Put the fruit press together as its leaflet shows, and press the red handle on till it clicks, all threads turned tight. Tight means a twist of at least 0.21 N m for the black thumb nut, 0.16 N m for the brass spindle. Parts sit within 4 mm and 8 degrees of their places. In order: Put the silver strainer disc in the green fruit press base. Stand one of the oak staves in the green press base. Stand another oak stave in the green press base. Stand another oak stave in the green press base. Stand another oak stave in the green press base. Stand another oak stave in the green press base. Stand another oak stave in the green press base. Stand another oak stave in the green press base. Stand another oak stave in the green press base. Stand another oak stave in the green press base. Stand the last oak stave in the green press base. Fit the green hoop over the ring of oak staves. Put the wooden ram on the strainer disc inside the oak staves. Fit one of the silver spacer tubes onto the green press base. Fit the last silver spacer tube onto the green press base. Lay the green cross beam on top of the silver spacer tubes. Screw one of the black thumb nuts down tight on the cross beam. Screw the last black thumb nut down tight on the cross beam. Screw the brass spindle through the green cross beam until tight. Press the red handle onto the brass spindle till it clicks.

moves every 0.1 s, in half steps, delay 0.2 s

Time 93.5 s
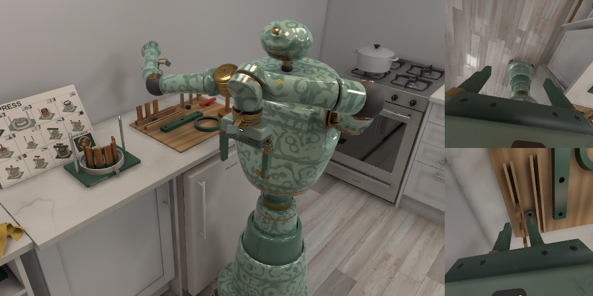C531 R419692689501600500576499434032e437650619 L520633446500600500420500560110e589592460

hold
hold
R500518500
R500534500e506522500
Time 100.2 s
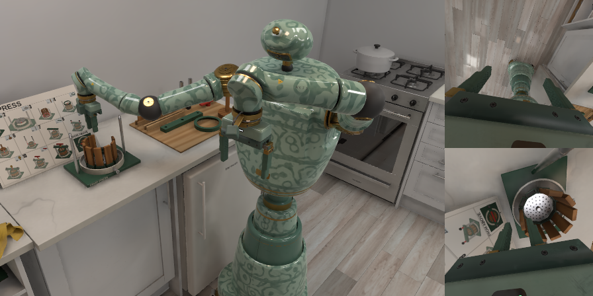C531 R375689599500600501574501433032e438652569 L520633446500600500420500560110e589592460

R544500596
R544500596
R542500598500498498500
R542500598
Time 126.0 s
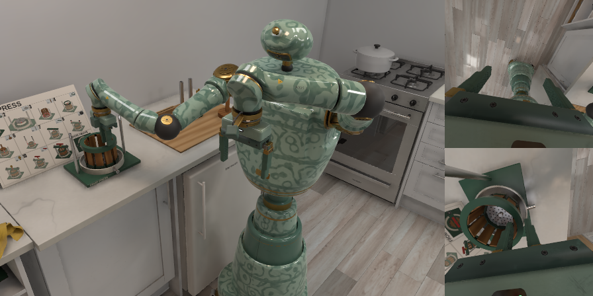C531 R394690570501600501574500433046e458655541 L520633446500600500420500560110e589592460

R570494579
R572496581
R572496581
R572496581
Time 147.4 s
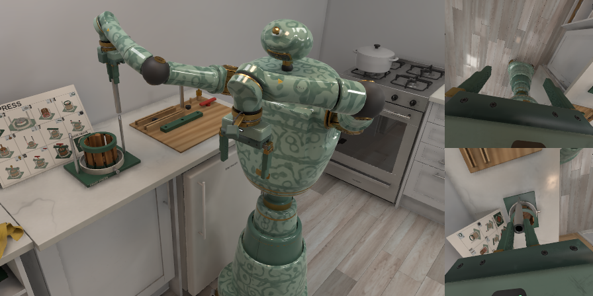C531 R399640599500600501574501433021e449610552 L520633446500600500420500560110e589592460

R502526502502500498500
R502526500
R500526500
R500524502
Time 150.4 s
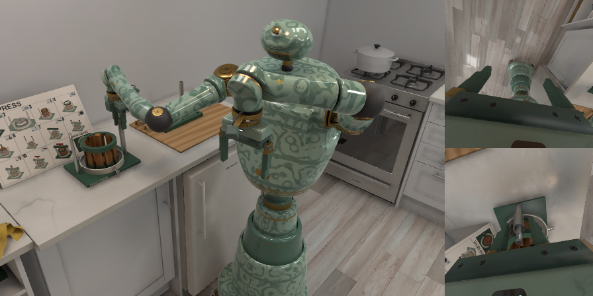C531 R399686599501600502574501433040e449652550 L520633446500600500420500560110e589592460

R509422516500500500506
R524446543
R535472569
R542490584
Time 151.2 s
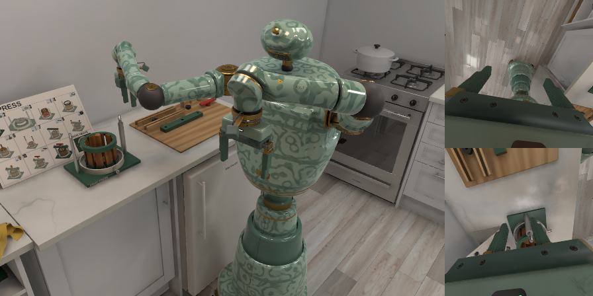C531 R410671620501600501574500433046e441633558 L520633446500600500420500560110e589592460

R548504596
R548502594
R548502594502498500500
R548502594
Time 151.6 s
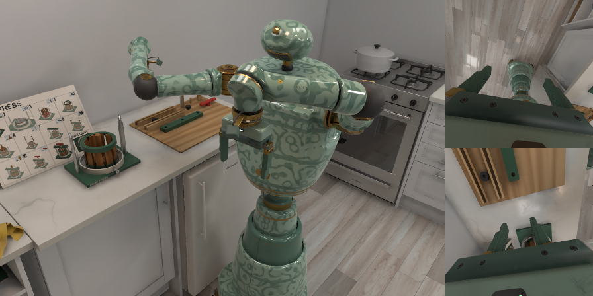C531 R421671641501600501575500433046e435629573 L520633446500600500420500560110e589592460

R548502596
R548502596
R546502596
R546500596
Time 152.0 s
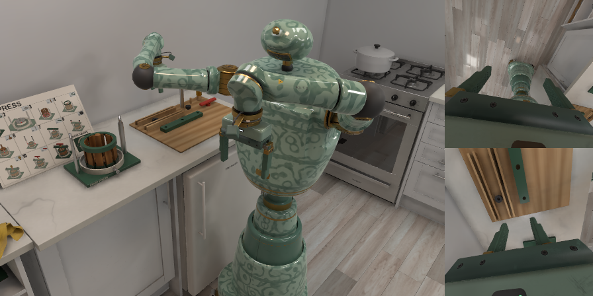C531 R432672661501600501575500434046e432627592 L520633446500600500420500560110e589592460

R548500594
R548502594
R546502596502498502500
R546502596
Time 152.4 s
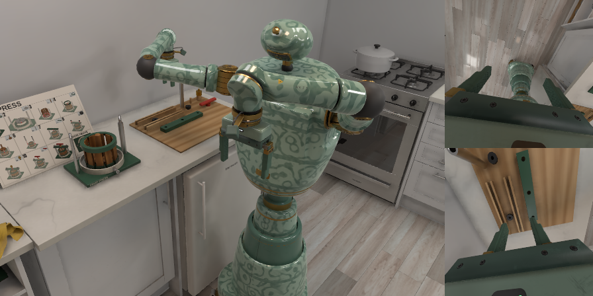C531 R442672682501600501575499434046e433626613 L520633446500600500420500560110e589592460

R546500596
R546500596
R548502596
R548502596
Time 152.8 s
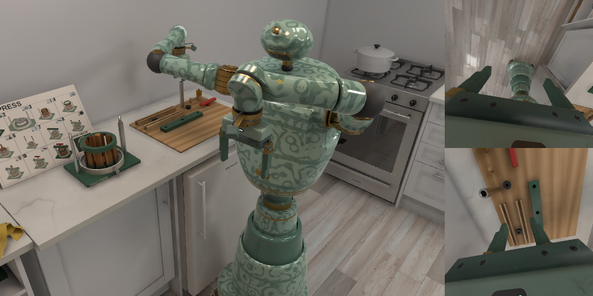C531 R453673703501600501576500435046e442628634 L520633446500600500420500560110e589592460

R546502596
R544504594
R535514575
R522526543
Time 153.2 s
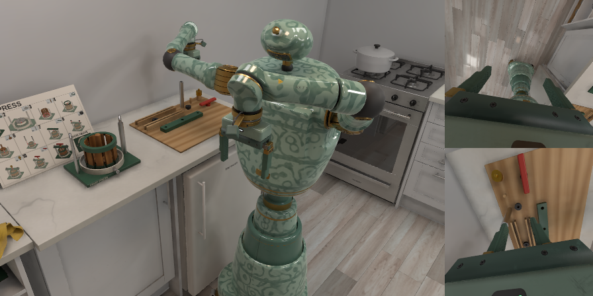C531 R465674726501600500576499435046e458634655 L520633446500600500420500560110e589592460

R507524520
R498510506
hold
hold
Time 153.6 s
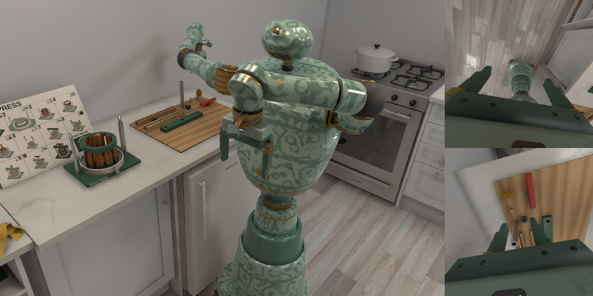C531 R468679732501600501576500435046e464635660 L520633446500600500420500560110e589592460

hold
R500500500 B502499500
B507496500
B515492499
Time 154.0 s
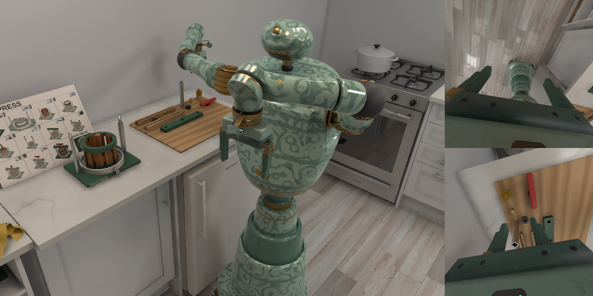C531 R468679732501600501576500435046e464635660 L520633446500600500420500560110e589592460

B521489499
B525487499
B528486498
B527486498
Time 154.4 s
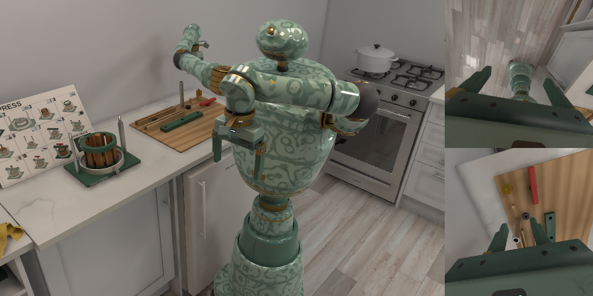C531 R459679728501600501576501435046e455635656 L511633442500600500420500560110e580592456

B524487499
B519490499
B512494499
hold
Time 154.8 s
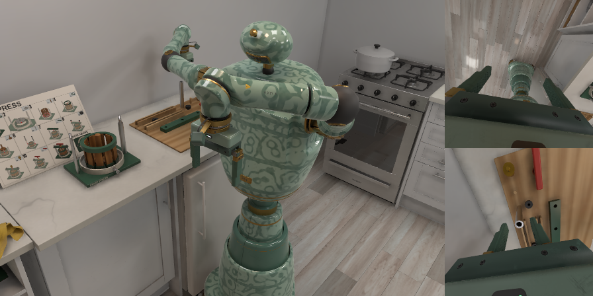C531 R450679723501600502575500434046e445635651 L500633437500600500420500560110e569592450

hold
hold
hold
hold
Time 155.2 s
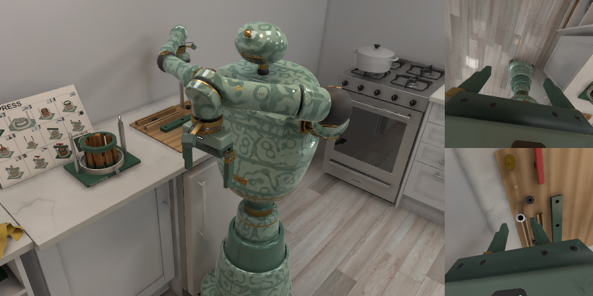C531 R449679723501600501575501434046e444635650 L499633437500600500420500560110e568592450

hold
hold
hold
hold
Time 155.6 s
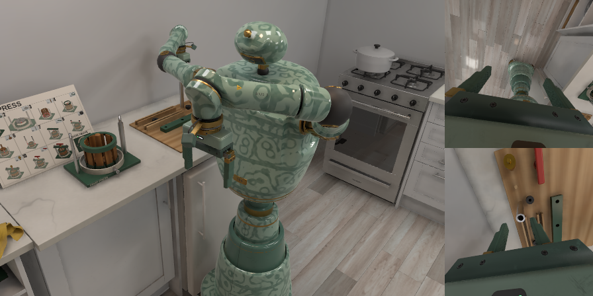C531 R448679723501600502575501434046e444635650 L498633437500600500420500560110e568592450

R500506498
R502514498498498500500
R504518498
R504520498
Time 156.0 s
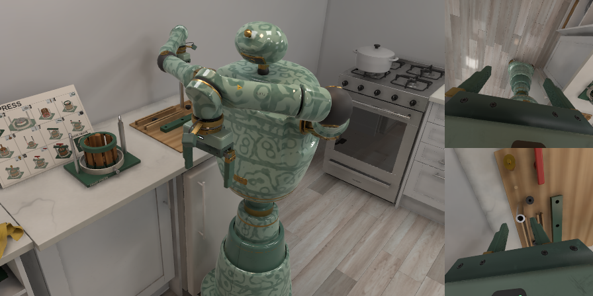C531 R448680722501600501576500434046e444636650 L498633437500600500420500560110e568592450

R502524498
R500530498
R500532500
R500530500
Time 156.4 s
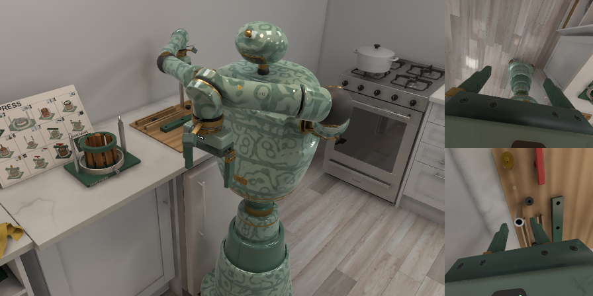C531 R449686722500600501576500435046e443637650 L498633437500600500420500560110e568592450

R502518500
hold
hold
R500498500500500500460
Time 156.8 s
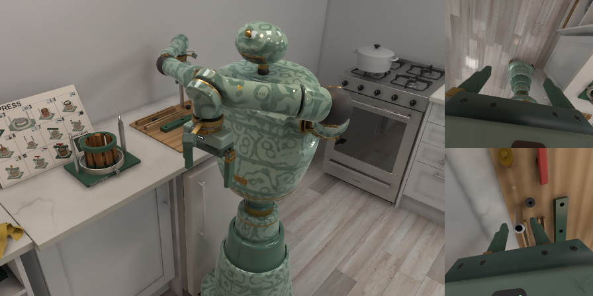C531 R449690722500600501576500435046e443638650 L498633437500600500420500560110e568592450

R500500500500500500460
R500500500500500500471
hold
hold
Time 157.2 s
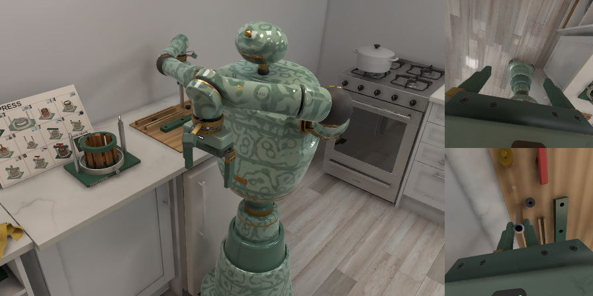C531 R449690722501600501576500435021e443638649 L498633437500600500420500560110e568592450

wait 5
R500482500
R500458500
R502428500
R500410496
R489418476
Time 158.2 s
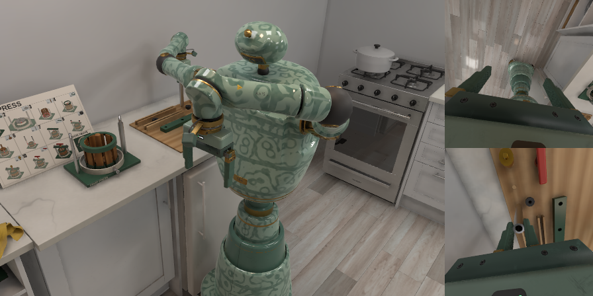C531 R449684722501600501576500435021e443636650 L498633437500600500420500560110e568592450

R474438451
R461458428
R454474412
R452480404
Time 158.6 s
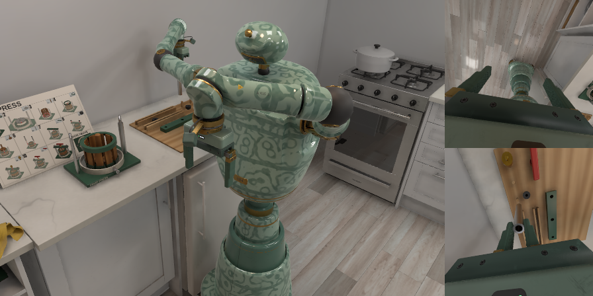C531 R445668715500600501576501435021e434632642 L499633437500600500420500560110e568592450

R452480404
R452480404
R452480404
R452480404
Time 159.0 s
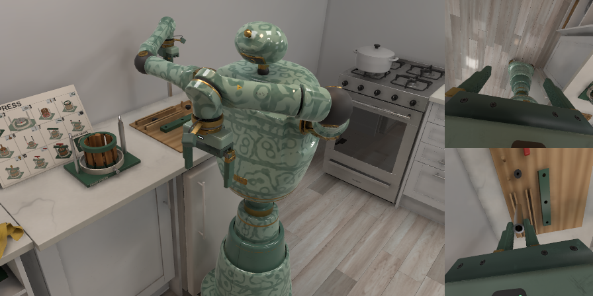C531 R433663692500600502576501435021e420629623 L498633437500600500420500560110e568592450

R452480404
R452480404
R452480404
R452480404498502500500
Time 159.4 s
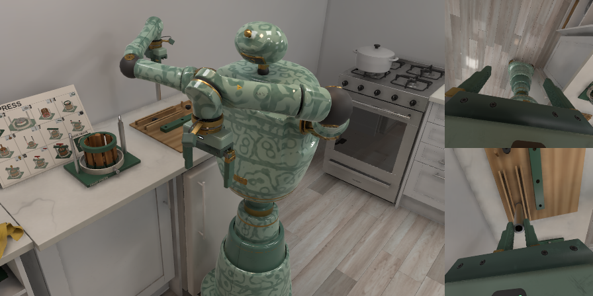C531 R423659674500600502576501435021e413626602 L498633437500600500420500560110e568592450

R452480406
R452478406
R452478404
R452478404e514482413
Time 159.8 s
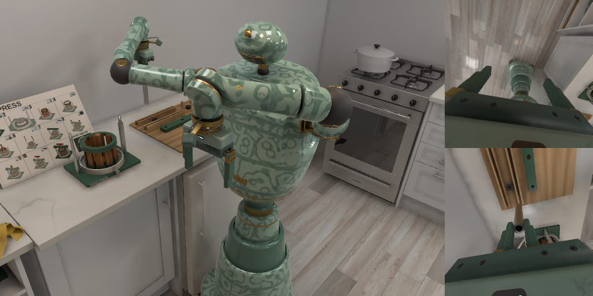C531 R412655653500600501575501434021e411625582 L498633437500600500420500560110e568592450

R452480404e520480415
R452478404e525476421
R452478406498500500500e527478429
R452478406e527480435
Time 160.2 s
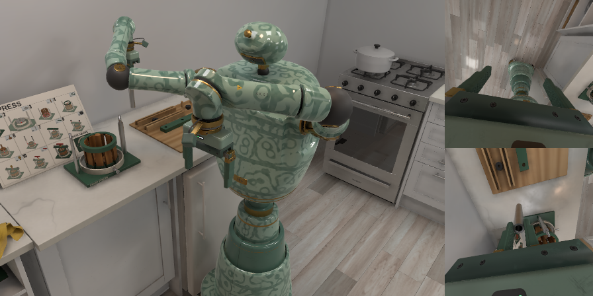C531 R401651632500600502575501434021e415621563 L498633436500600500420500560110e568592450

R454480406e531480441
R454480406e534478444
R452478408e530476457
R452478408e528480463
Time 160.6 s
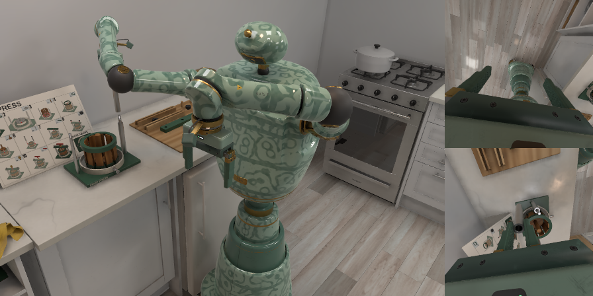C531 R390646611501600501575501434021e422617549 L498633436500600500420500560110e568592450

R452478406498500500500e527482469
R454478406e523478477
R454478408e517478485
R452480408e514482491
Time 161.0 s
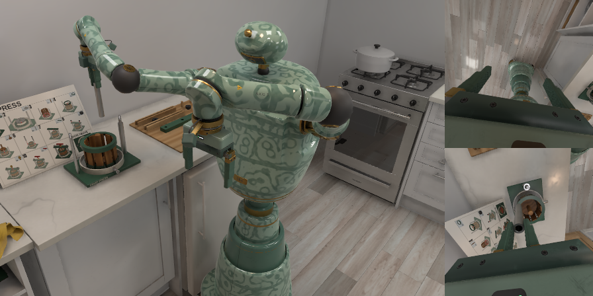C531 R378641588501600501575500434021e428613542 L498633436500600500420500560110e568592450

R452480408e508478500
R454482410e502484506
R458488418498502502500e495486512
R469508443
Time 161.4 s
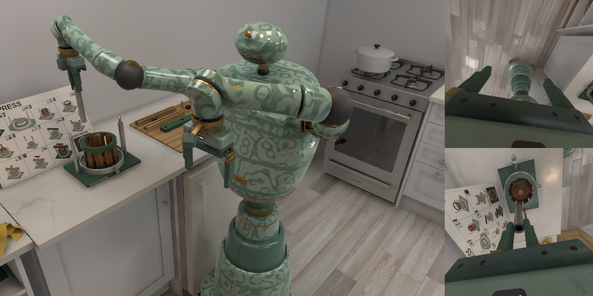C531 R368638569501600502575500434021e430609542 L498633436500600500420500560110e568592450

R483520469
R494516490
R498506500500500500500
hold
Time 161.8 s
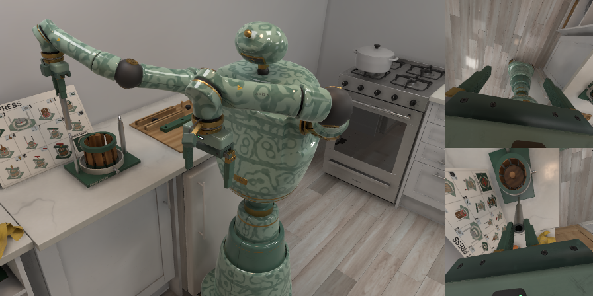C531 R362640558500600501574501433021e429611542 L498633436500600500420500560110e568592450

R502498502
hold
hold
hold
R502496502
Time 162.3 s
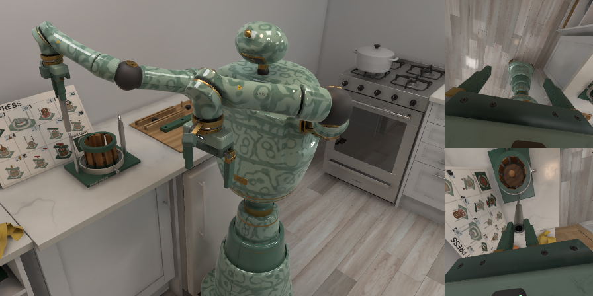C531 R362640558500600501574501433021e428611542 L498633436500600500420500560110e568592450

hold
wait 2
R500510502
R500522502502500498500
R500526502
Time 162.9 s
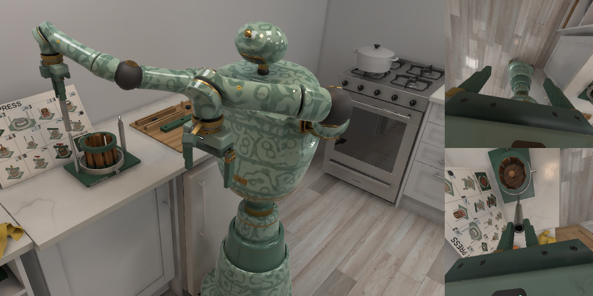C531 R362641558500600501574501433021e428611542 L498633436500600500420500560110e568592450

R500526500
R502526500
R502522502
R502512502
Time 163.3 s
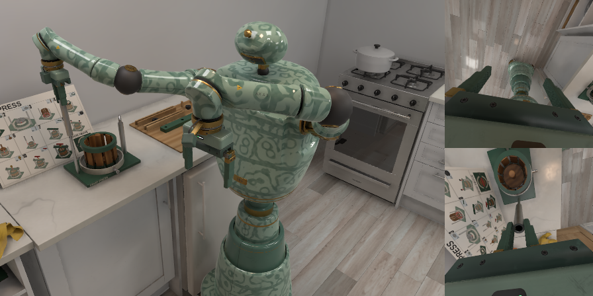C531 R362647559501600502574501433021e428616540 L498633436500600500420500560110e568592450

hold
hold
hold
R500520502
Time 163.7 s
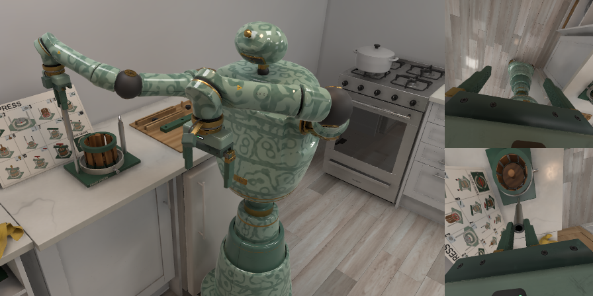C531 R362649559501600502574501433021e428618540 L498633436500600500420500560110e568592450

R500546502
R500572500
R502592500
R502604502
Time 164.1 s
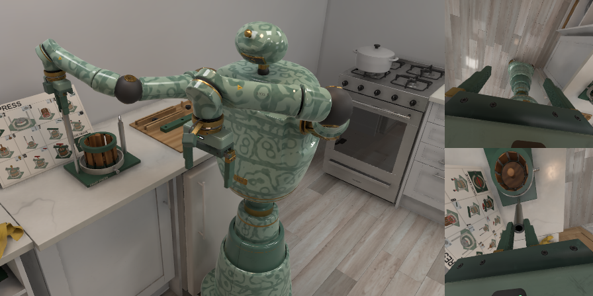C531 R362662559501600502574500433021e428625538 L498633436500600500420500560110e568592450

R502602502
R502588500e508564498
R502570500
R502552500
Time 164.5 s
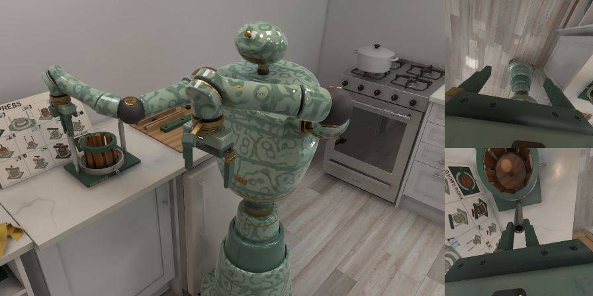C531 R362681559501600502574500433021e429642536 L498633436500600500420500560110e568592450

R500536502
R500518502
hold
hold
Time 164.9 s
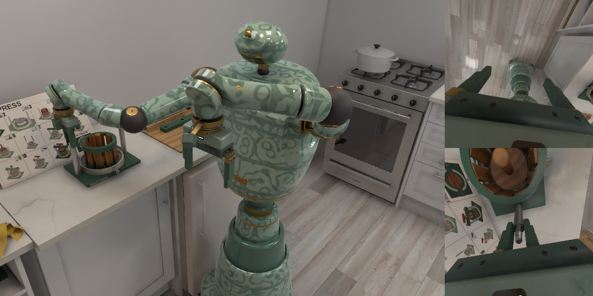C531 R363689559501600502574501433021e430648537 L499633437500600500420500560110e568592450

R500504500
R500504500500500500519
hold
hold
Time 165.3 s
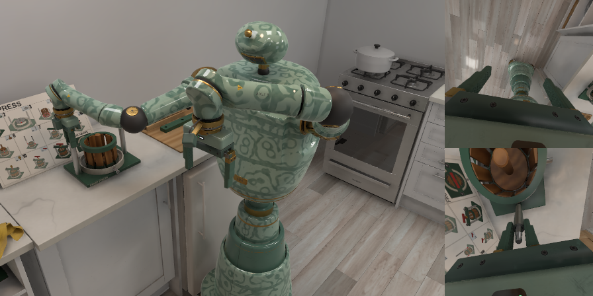C531 R363689559501600502574501433033e430648537 L499633436500600500420500560110e568592450

hold
R502494502
R502478502
R500456500
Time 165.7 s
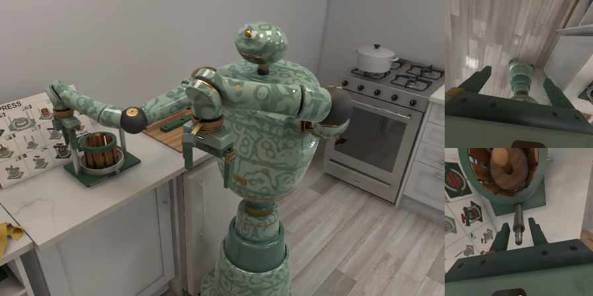C531 R363689559501600502574501433040e430648537 L498633436500600500420500560110e568592450

R502426500
R506406508
R523412531
R542434556500500500524
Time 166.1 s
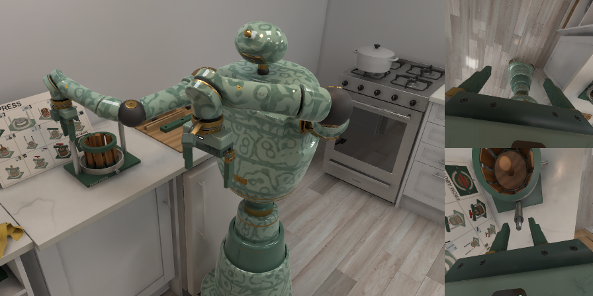C531 R364672560500600502574501433040e429637536 L498633436500600500420500560110e568592450

R557466572
R566492583
R568508587502498498500
R568510589
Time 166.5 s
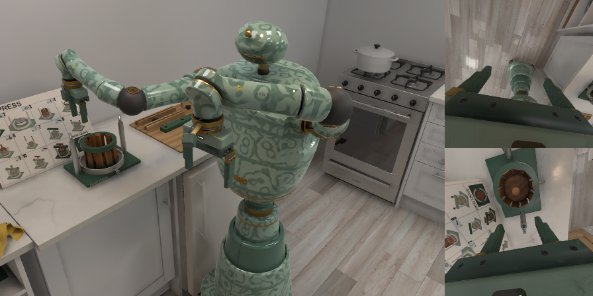C531 R375666574500600501574501433064e432629533 L498633436500600500420500560110e568592450

R568512589
R570514589
R570516589e483480523
R568518589500500500500e477484529
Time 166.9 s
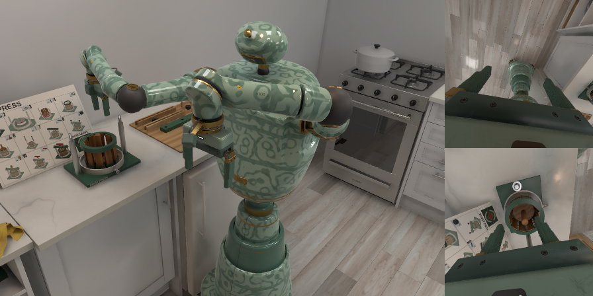C531 R392669595501600501575500434064e431627534 L498633436500600500420500560110e568592450

R568520589e472490537
R568520589
R566522589
R566526587
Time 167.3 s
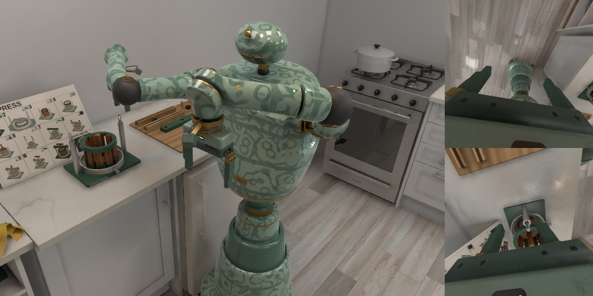C531 R406673614500600500575500434064e425623543 L498633436500600500420500560110e568592450

R566528587
R566530587502498500500
R566532587
R566532587
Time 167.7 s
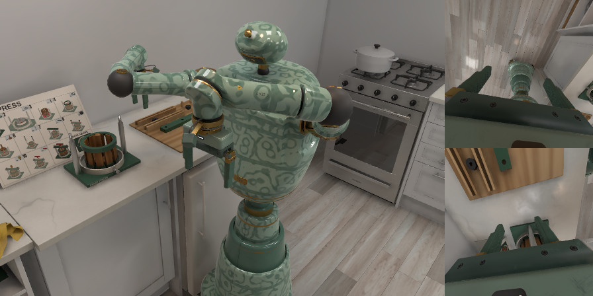C531 R421679633500600500576500435064e417622558 L498633436500600500420500560110e568592450

R566536585
R564538585
R564538585
R564540585
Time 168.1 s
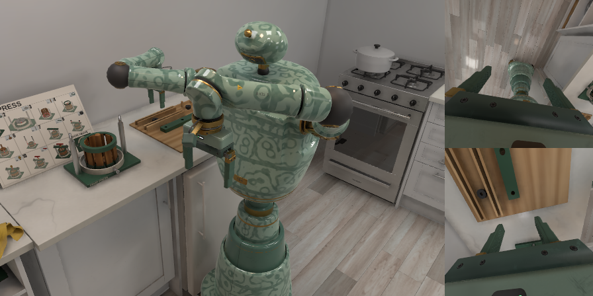C531 R435688651500600500576499435064e412624580 L498633436500600500420500560110e568592450

R564542583
R562546581
R555558574502500500500
R545568562
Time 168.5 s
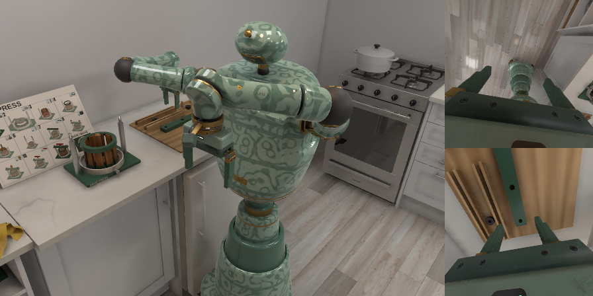C531 R447696666500600499576499435064e413628604 L498633437500600500420500560110e568592450

R528562539
R513548517
R504526508
hold
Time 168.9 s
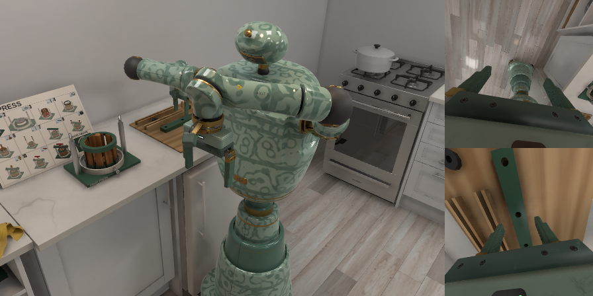C531 R454710675500600499576499435064e417631617 L498633437500600500420500560110e568592450

hold
hold
R502510500
R502524500
R500536502
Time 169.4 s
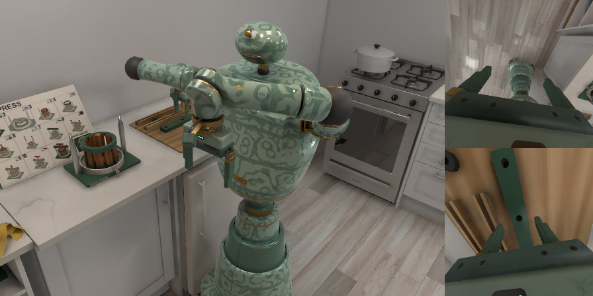C531 R454711675500600500576500435064e417632618 L498633437500600500420500560110e568592450

R500542500
R500536500
R500526500
R500514500
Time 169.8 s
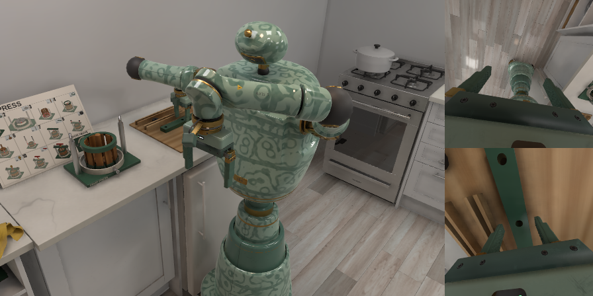C531 R454720675500600500576500435064e419633621 L498633437500600500420500560110e568592450

hold
hold
R500498500500500500460
R500500500500500500460
